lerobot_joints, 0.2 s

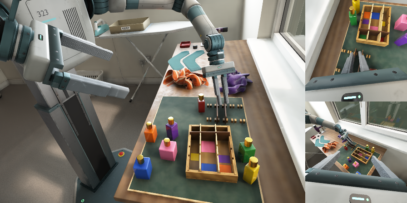R joints 46 57 -22 141 -90 73 28, 475 -161 459, 36 71 -60, 74 -61 -27, 128. L joints 73 57 -102 100 -100 36 -9, 624 281 109, 29 -39 -87, -80 -60 0, 20. Torso joints 811. Camera 775 -442 636, -49 67 -56, 85 50 -15
{"right_j1.pos": 45.6, "right_j2.pos": 57.4, "right_j3.pos": -21.5, "right_j4.pos": 141.2, "right_j5.pos": -90.2, "right_j6.pos": 72.7, "right_j7.pos": 28.3, "right_grip.pos": 100, "left_j1.pos": 72.7, "left_j2.pos": 57.2, "left_j3.pos": -102.4, "left_j4.pos": 99.8, "left_j5.pos": -99.8, "left_j6.pos": 36.2, "left_j7.pos": -9.5, "left_grip.pos": 16, "t1.pos": 811.4}

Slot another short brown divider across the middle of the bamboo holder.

{"right_j1.pos": 45.6, "right_j2.pos": 57.4, "right_j3.pos": -21.6, "right_j4.pos": 141.2, "right_j5.pos": -90.2, "right_j6.pos": 72.7, "right_j7.pos": 28.3, "right_grip.pos": 100, "left_j1.pos": 71.1, "left_j2.pos": 57.3, "left_j3.pos": -100.3, "left_j4.pos": 91.5, "left_j5.pos": -81.1, "left_j6.pos": 39.6, "left_j7.pos": -40.3, "left_grip.pos": 16, "t1.pos": 811.3}
